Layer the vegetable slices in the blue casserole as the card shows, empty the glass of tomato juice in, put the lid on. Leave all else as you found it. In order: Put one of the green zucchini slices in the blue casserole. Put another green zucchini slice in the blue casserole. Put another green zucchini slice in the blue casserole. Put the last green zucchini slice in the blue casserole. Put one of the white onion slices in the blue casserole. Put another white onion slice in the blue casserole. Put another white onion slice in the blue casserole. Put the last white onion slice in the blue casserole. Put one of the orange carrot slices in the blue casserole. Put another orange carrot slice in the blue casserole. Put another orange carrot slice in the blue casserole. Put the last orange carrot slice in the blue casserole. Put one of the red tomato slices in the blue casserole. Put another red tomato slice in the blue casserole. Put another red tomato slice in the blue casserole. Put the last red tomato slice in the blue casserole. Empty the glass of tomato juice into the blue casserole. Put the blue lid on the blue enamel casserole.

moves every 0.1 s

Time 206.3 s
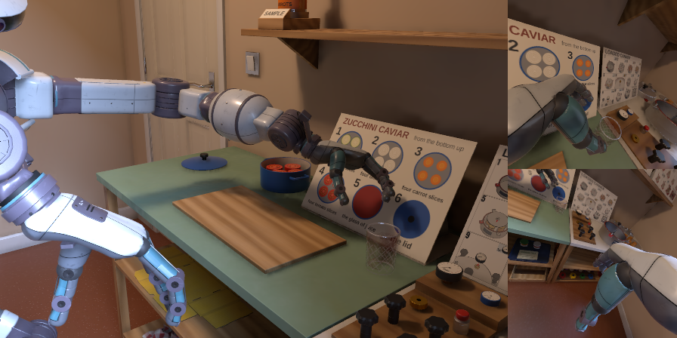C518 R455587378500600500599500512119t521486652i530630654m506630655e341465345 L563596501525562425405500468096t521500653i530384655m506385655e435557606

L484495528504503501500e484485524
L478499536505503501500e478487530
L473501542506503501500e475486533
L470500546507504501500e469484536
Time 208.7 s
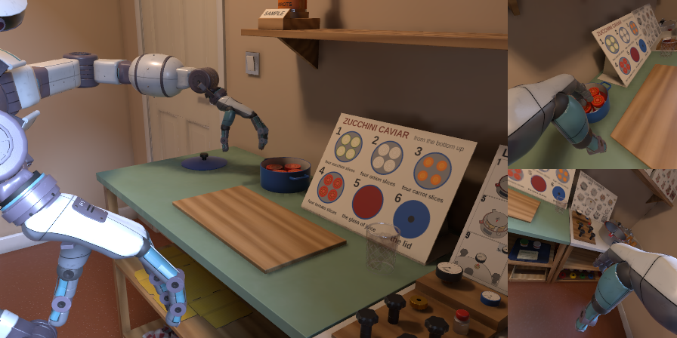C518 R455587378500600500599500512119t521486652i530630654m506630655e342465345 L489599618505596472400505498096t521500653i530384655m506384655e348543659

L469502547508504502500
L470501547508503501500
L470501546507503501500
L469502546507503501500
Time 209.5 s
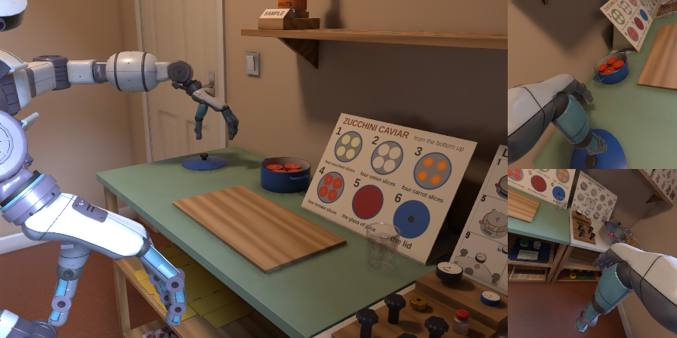C518 R455587378500600500599500512119t521486652i530630654m506630655e342465345 L463600659501600494400502509096t521500653i530384655m506384655e323545660

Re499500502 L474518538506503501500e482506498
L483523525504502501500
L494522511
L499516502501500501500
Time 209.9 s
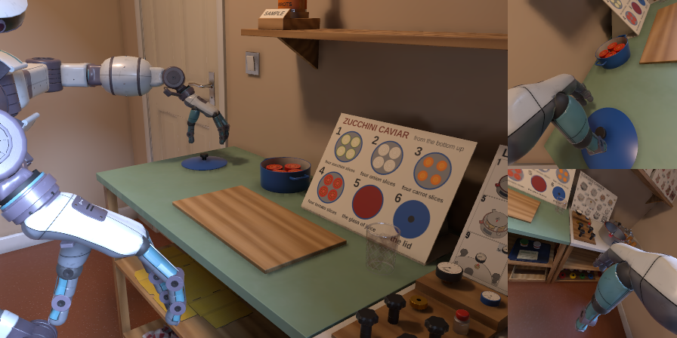C518 R455586378500600500599500512119t521486652i530630654m506630655e341465346 L455609670500600499401501512096t521500653i530384655m506384655e318546659

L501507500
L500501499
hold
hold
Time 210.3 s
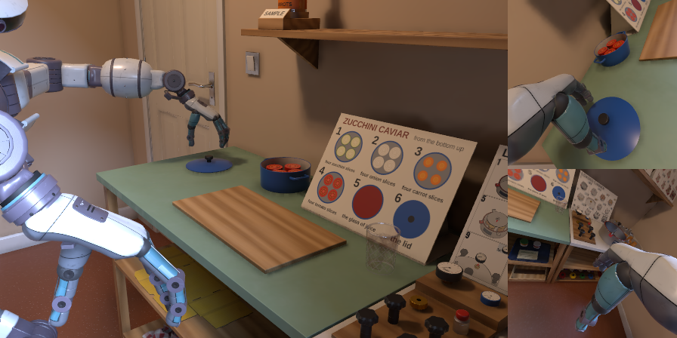C518 R455587378500600500599500512119t521486652i530630654m506630655e342465346 L455611670500600500401500512096t521500653i530384655m506384655e318546659

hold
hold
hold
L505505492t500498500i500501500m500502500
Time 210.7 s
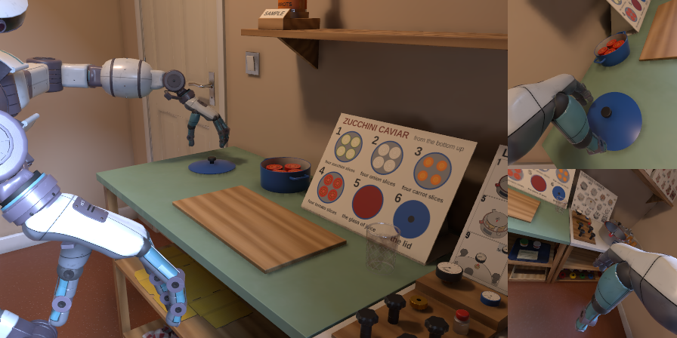C518 R455587378500600500599500512119t521486652i530630654m506630655e342465346 L455611670500600500401500512096t521500653i530384655m506384655e318546659

L510511485t500495500i500504500m500505500
L511520485t500491500i500508500m500508500
L508526489t500489500i500510500m500510500
L503526494t500489500i500511500m500511500
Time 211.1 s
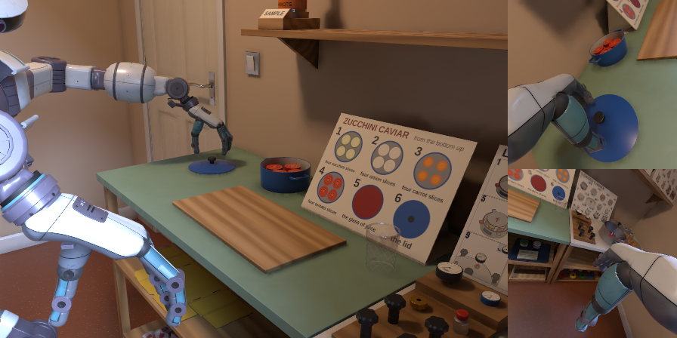C518 R455587378500600500599500512119t521486652i530630654m506630655e342465346 L459618665500600500401500511079t521492653i530392655m506392655e322546659

L500521497t500489500i500510500m500511500
L500511499t500490500i500511500m500511500
L500503500t500491500i500506500m500505500
Lt500498500i500505500m500505500
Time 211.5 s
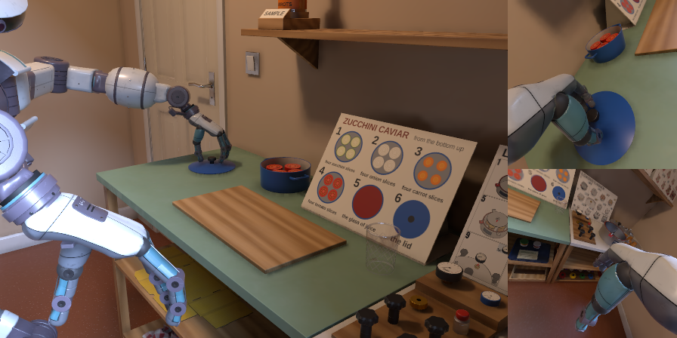C518 R455587378500600500599500512119t521486652i530630654m506630655e342465346 L459624664500600500401500512054t521479653i530405655m506405655e323547660

Lt500498500i500504500m500503500
Lt500501500i500501500m500501500
Lt500494499i500505499m500502499
L500499500t500501500i500497500m500497500
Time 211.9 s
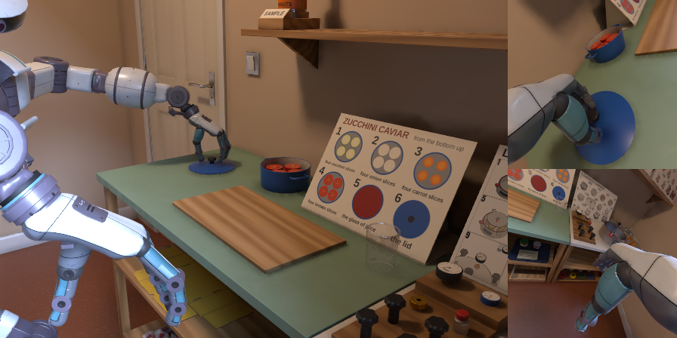C518 R455587378500600500599500512119t521486652i530630654m506630655e342465346 L459624664500600500401500511049t521477653i530408655m506408655e323547660

L500492500t500503500i500496500
L500484500
L501477499
L502474497m500499500
